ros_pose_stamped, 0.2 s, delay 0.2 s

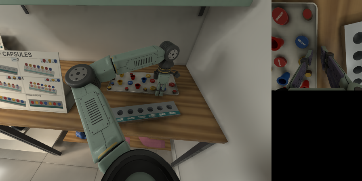R 670 -88 828, 0 0 -100, -100 -2 0, 24. Base. Head 6 45. Camera 237 9 1247, 71 8 -70, 11 -99 0
pose: {position: {x: 0.6703, y: -0.0882, z: 0.8279}, orientation: {x: -0.713, y: 0.701, z: 0.000, w: 0.000}}
gripper: {position: 0.0240}
base: {forward: 0.0000, left: 0.0000, turn_left: 0.000}
head: {pan: 0.105, tilt: 0.777}

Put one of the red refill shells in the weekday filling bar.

pose: {position: {x: 0.6716, y: -0.0888, z: 0.8552}, orientation: {x: -0.713, y: 0.701, z: 0.000, w: -0.001}}
gripper: {position: 0.0470}
